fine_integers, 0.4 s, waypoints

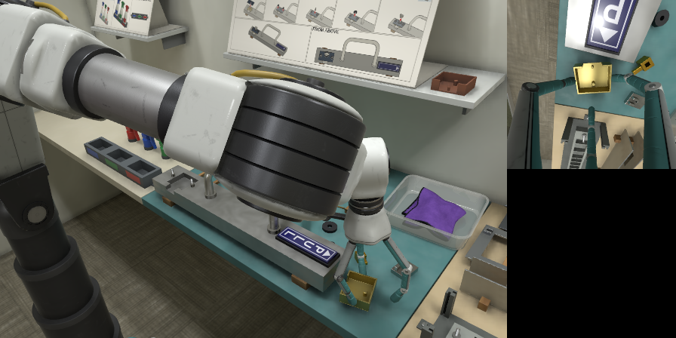R 390 -535 35, 2 -10 -99, 95 -32 5, 78, tips 0 -41 200, 43 24 200, -41 24 199. Base. Camera -146 -763 672, 61 59 -52, 66 -75 -8
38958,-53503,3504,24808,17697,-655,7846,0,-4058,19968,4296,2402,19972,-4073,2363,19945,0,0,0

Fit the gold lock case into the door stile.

38917,-53676,4698,24816,17700,-662,6324,0,-2881,19797,3185,997,19777,-4036,2354,19942,5,8,-3
